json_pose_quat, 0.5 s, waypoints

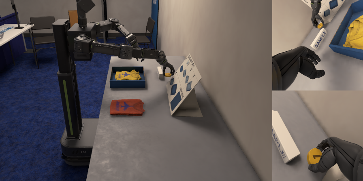R 700 -77 60, 1 -1 -100, 93 38 0, 48, tips 13 9 104, 17 69 105, 3 70 105, -11 64 102, -23 66 91. L 488 176 88, 1 0 -100, -89 45 -1, 26, tips 12 -20 105, 18 -59 105, 3 -58 105, -11 -59 102, -24 -60 92. Base. Camera 402 -1786 808, 2 89 -46, 100 -3 1
{"right": {"position": [0.700, -0.077, 0.060], "rotation": [0.006, 0.557, 0.830, -0.001], "gripper": 0.048, "thumb": [0.013, 0.009, 0.104], "index": [0.017, 0.069, 0.105], "middle": [0.003, 0.070, 0.105], "ring": [-0.011, 0.064, 0.102], "little": [-0.023, 0.066, 0.091]}, "left": {"position": [0.488, 0.176, 0.088], "rotation": [0.003, -0.525, 0.851, -0.002], "gripper": 0.026, "thumb": [0.012, -0.020, 0.105], "index": [0.018, -0.059, 0.105], "middle": [0.003, -0.058, 0.105], "ring": [-0.011, -0.059, 0.102], "little": [-0.024, -0.060, 0.092]}, "base": [0.000, 0.000, 0.000]}

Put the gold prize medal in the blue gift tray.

{"right": {"position": [0.659, -0.091, 0.090], "rotation": [0.003, 0.557, 0.831, -0.001], "gripper": 0.033, "thumb": [0.014, 0.028, 0.101], "index": [0.018, 0.057, 0.103], "middle": [0.003, 0.063, 0.104], "ring": [-0.011, 0.063, 0.102]}, "left": {"position": [0.489, 0.176, 0.088], "thumb": [0.012, -0.019, 0.105], "ring": [-0.010, -0.060, 0.102], "little": [-0.023, -0.060, 0.092]}}
